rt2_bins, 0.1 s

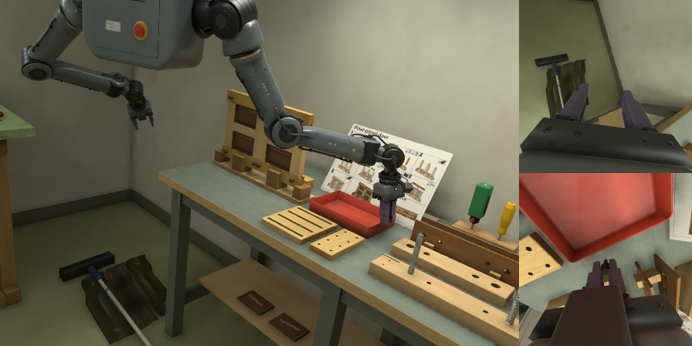R 358 -701 871, -1 -15 -99, 85 -52 7, 14. L 454 394 930, 57 23 -79, 68 -67 30, 58. Base. Camera -1011 -869 1452, 85 40 -34, 46 -88 12

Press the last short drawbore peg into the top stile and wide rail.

0 127 135 136 114 128 130 254 128 128 128 128 128 128 99 128 128 128
